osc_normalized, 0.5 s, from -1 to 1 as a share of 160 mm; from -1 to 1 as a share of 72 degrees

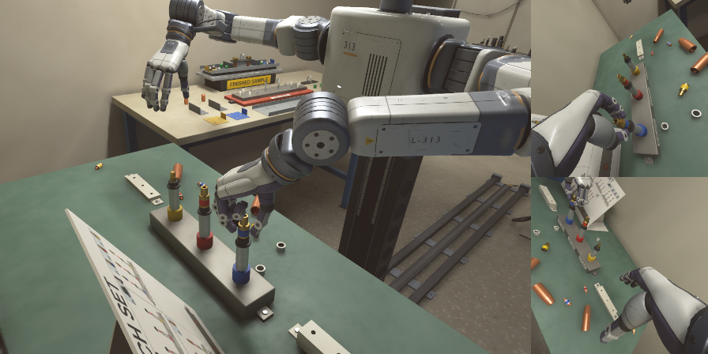R 465 -302 230, 0 0 -100, 86 50 0, 96, tips 15 -12 123, 21 106 124, 4 106 125, -13 107 122, -28 104 102. L 575 127 153, 0 1 -100, -42 91 1, 21, tips 15 -29 124, 24 -64 125, 6 -65 126, -10 -41 63, -21 -39 58. Base. Camera 879 489 502, -60 -64 -48, -75 66 7

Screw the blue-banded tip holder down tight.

[0.000, 0.000, 0.000, 0.000, 0.000, 0.000, -1.00, 0.000, 0.000, 0.000, 0.000, 0.000, 0.000, 0.000, 0.000, 0.000, 0.000, 0.000, 0.000, 0.000, 0.000, 0.000, -0.006, -0.002, -0.005, 0.001, -0.001, 0.539, 0.57, 0.000, 0.000, 0.000, 0.000, 0.000, 0.000, 0.000, 0.000, 0.000, 0.000, 0.008, 0.005, 0.000, 0.000, 0.000, 0.000, 0.000, 0.000]
